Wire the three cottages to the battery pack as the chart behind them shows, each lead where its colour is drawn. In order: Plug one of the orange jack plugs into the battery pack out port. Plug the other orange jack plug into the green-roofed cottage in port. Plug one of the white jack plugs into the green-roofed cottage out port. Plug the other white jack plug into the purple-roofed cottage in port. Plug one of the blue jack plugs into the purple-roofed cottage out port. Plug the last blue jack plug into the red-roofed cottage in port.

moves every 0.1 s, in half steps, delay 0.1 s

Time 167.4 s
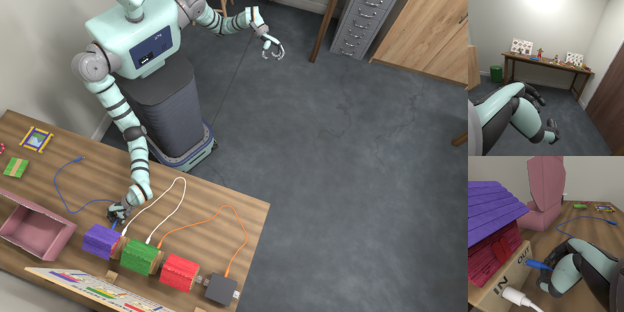C567 R383798301482571432407510535000t514530589i517539590m506537557e396781393 L541755468496553415400500505017t514481590i514440592m505463563e482784545

R492496485t502511495i502489493m500500498
R492496483t503512494i503488492m500500498
R492496481t503513494i503487491m500500498
R490496481m500500498
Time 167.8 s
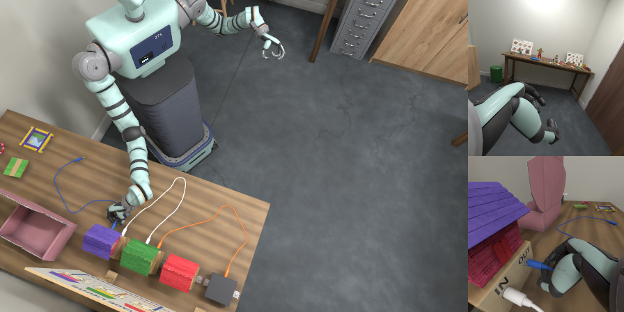C567 R383798301482571432407510535000t513531589i517539590m506537555e394781392 L542755468496553415400500505017t514481590i514440592m505463563e482784545

R495494487t504513493i503487490m500501498
R502492502t505513493
R503490508
R503490508
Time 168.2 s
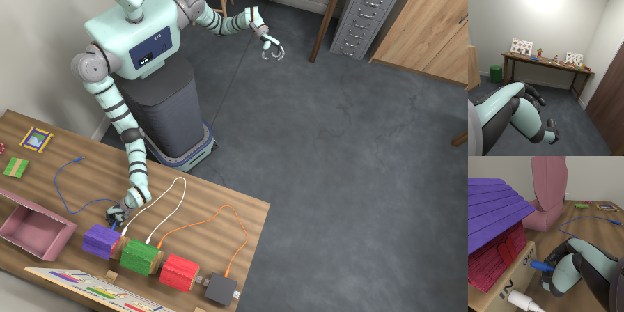C567 R382799299482571432407510535000t511533589i517539591m506538553e394781391 L541755467496553415400500505017t514481590i514440592m505463563e482784545

hold
hold
hold
hold
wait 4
